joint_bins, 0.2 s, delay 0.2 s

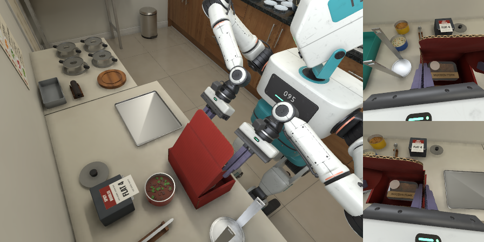R joints 138 29 -122 129 -102 63 105, 473 -109 160, 64 0 -77, -5 -100 -5, 9. L joints 98 30 -81 127 -118 102 99, 470 88 165, 66 3 -76, 11 -99 5, 3. Torso joints 258. Base. Camera 787 275 778, -37 -55 -75, -87 50 6

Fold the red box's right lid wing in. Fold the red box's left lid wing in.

125 127 127 132 120 129 136 18 125 129 125 133 123 128 132 7 128 128 128 128
